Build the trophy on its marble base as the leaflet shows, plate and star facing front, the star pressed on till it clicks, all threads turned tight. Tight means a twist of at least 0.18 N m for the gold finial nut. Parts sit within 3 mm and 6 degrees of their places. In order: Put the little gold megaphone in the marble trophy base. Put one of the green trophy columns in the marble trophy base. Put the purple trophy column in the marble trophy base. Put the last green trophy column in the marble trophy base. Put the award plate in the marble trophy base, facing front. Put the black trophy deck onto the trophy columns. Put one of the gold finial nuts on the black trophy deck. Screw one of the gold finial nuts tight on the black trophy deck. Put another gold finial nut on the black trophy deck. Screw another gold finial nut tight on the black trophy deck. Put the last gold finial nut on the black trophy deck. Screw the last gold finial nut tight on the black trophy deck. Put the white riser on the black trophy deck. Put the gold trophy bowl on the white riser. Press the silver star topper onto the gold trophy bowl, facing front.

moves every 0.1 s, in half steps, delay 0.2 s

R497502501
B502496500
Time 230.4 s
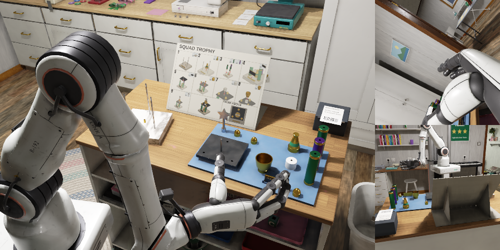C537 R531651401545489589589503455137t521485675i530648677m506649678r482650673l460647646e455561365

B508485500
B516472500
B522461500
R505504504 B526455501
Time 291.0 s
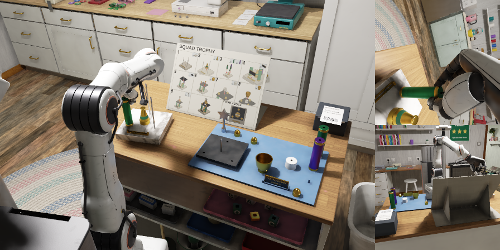C537 R430681536502583556400497507011t521545676i522590677m510564589r486560580l469560572e442603404

hold
Rt501517495i503483495
Rt500506499i501494499
Rt500499500i500501500
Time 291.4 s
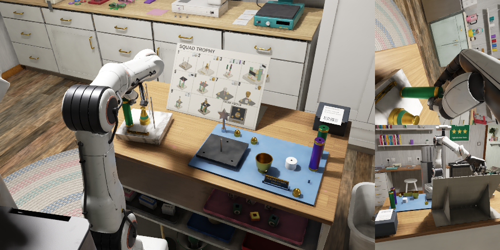C537 R430681536502583556400497507011t521545676i522590677m510564589r486560580l469560572e442603403

Rt500499500i500501500
Rt501498500i500502500
Rt501498500i500502500
Rt501493500i500506500m500499502r500499502l500499502
Rt500493500i500506500m500499508r500498506l500500504
Ri500504500m499498512r500498505l501498505
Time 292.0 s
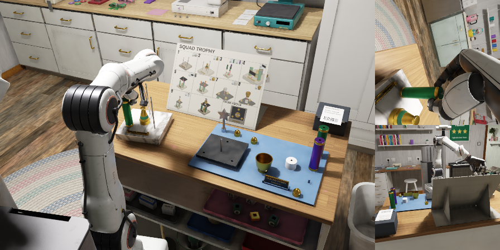C537 R430681535502583556400497507016t522541676i522594678m510564589r486560580l469560572e442603403

Rt500497500m499498510r500498510l502497508
Rm500500503r500499507
Rm500500503r500499506l500500504
Rm500500503r500500503l500500503
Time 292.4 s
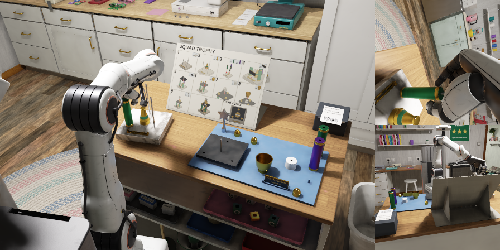C537 R430681536502583556400497507024t521535676i522599678m509561600r486557589l470556580e442603403

Rm500500503
Rm500501503
R500498500t500496500i500504500l501499501
R500484500t500493500i500507500m500501502
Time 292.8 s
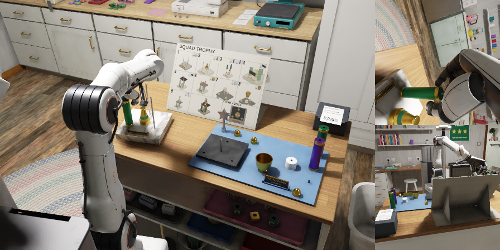C537 R430681536502583556400497507025t521534676i522599678m509561603r486557593l470556584e442603403

R501466498
R505444498
R513432495500504500500
R539432488500508500500
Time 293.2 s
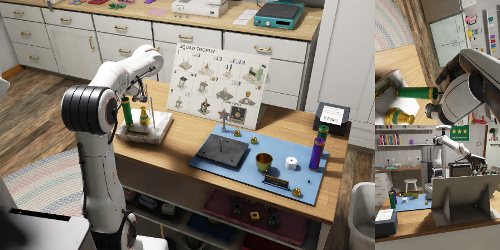C537 R430674535502583556400497507035t521528676i522606678m509562605r486557593l470555585e442603402

R568438479500512500500
R591458473500516500500
R599480470498518499500
R602498469498520499500
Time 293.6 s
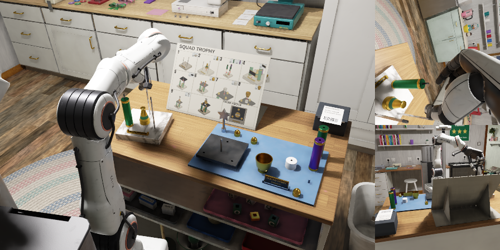C537 R446660530507583556402496517036t521527676i522606678m509562605r486557593l470555585e441602396

R603506470499522497500
R607512467499522497500
R604512468499522497500
R602512467499524497500
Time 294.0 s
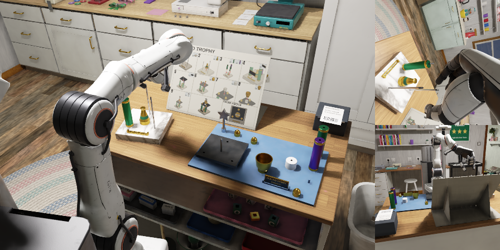C537 R467660524514583554405496530036t521527676i522606678m509562605r486557593l470555585e441602393

R605514466500526496500
R603514465500526496500
R603514465499526497500
R603512465499526497500
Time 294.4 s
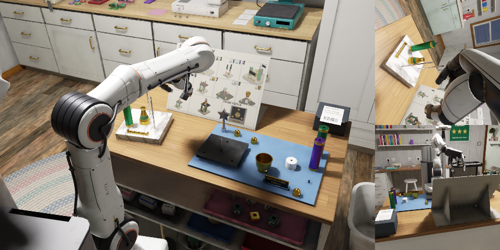C537 R489662517524582551412497547036t521527676i522606678m509562605r486557593l470555585e441602391

R601514466499526497500
R601512464497528496500
R602512463498528495500
R601514462500528496500
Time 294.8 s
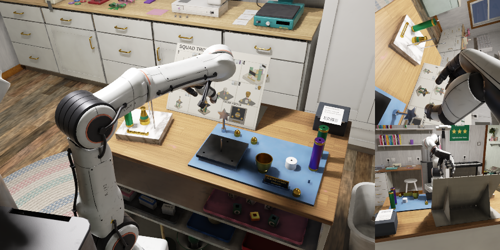C537 R512664509534582545422497563036t521527676i522606678m509562605r486557593l470555585e443602393

R601514460499528497500
R600512459499526497500
R600512459500526496500
R600512459500526496500
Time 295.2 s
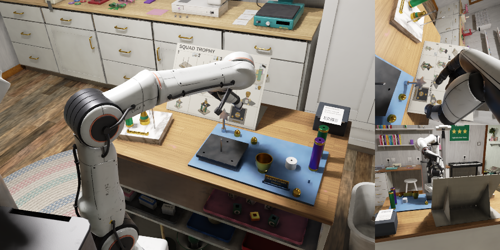C537 R535666499542582538436498577036t521527676i522606678m509562605r486557593l470555585e447602395

R600512457500526496500
R597512456499524497500
R598512454499524497500
R598512454498522495500
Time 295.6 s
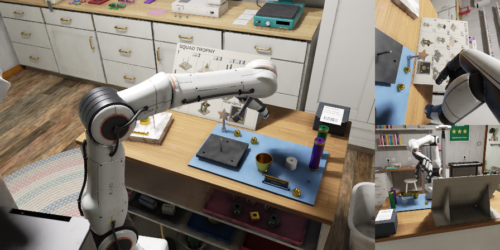C537 R557668489549582529451498587036t521527676i522606678m509562605r486557593l470555585e454603397

R598512454498522495500
R598514454499520497500
R598516454499518497500
R594522457500518496500
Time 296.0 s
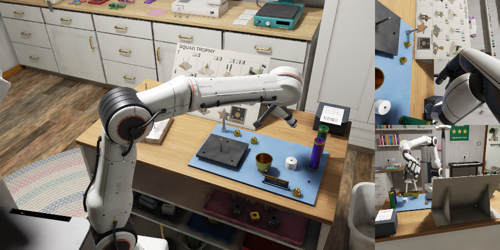C537 R579670479554582521465499594036t521527676i522606678m509562605r486557593l470555585e464606399

R586524459500516496500
R567528468500510496500
R541528480499506497500
R518520491
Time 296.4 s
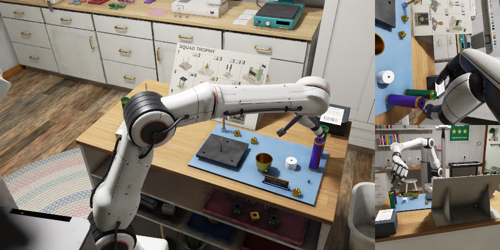C537 R597675469556582515475499597036t521527676i522606678m509562605r486557593l470555585e475610400

hold
hold
hold
hold
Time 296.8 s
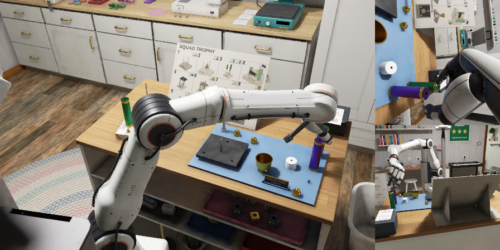C537 R600677468557581514476500597036t521527676i522606678m509562605r486557593l470555585e476611400

hold
R496500503
hold
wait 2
R495522496t500505500i500496500
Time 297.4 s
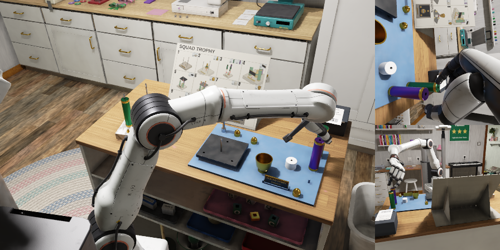C537 R600677468557581514476500597036t521527676i522606678m509562605r486557593l470555585e476611400

R493542492
R495550493i500496500
R495542496t500503500i500496500
R496526498t500503500i500496500
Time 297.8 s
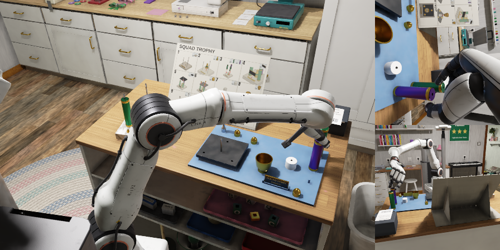C537 R599684467557581514476500597029t521532676i522602678m509562605r486557593l470555585e476611400

Ri500496500
Rt500503500i499496500
Rt500503500i499496500
Ri500496500
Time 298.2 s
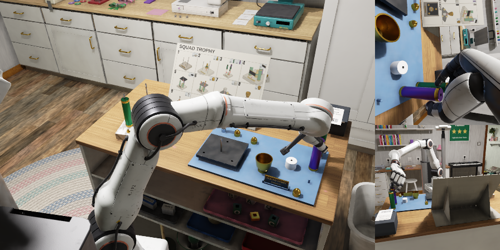C537 R599687467557581514476500597024t521535676i522598678m509562605r486557593l470555585e477611400

Rt500503500i500495500
Rt500503500i500495500
Rt500503500i500495500
Rt500503500i500495500
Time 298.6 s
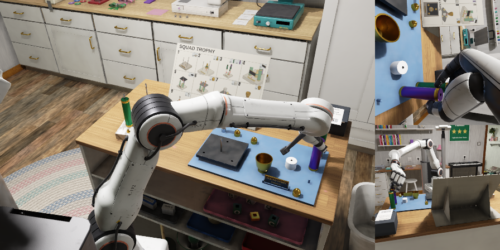C537 R599687467557581514476500597018t522538676i522593678m509562605r486557593l470555585e477611400

Rt500503500i501495500
R498498499t500503500i500498500
R498482499t500504499i501495498
R494466504t501513497i502486496m500500496r500501497l500501497
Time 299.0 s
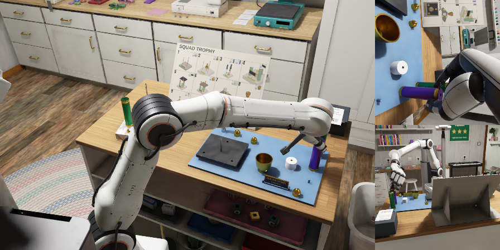C537 R599687467557581514476500597015t522540677i522589679m509562605r486557593l470555585e477611400

R467456517500496500500t502522493i504477492r500500496l501500496
R437458534500492500500t502524493i503477492m500500495r500500496l501501496
R418462545500488500500t502525493i503477492m500500495r500500496l501501496
R410468550500486500500r500500496l501501496
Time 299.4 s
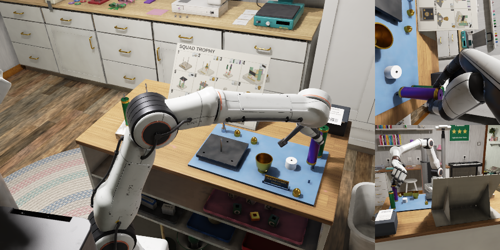C537 R590677472557581516472500596012t522541676i522587678m509562600r486557589l470556580e471608399

R410472550500484500500m500500496r500501496
R407474551499482502500m500500496r500501496l500501497
R408474549499480502500m500500496r499501496l500500497
R408476549501480503500m500500496r499501496l500501497
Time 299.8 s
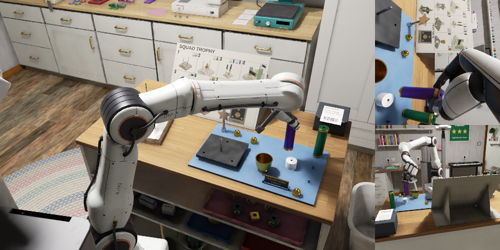C537 R573671482555580522463500593012t521542676i522587678m510563596r486558585l470557577e459604398

R407474551501478503500m500500496r499501497l500501497
R409476551499476502500
R409476551499476502500m499501497r500502498l500501498
R410476550501476503500
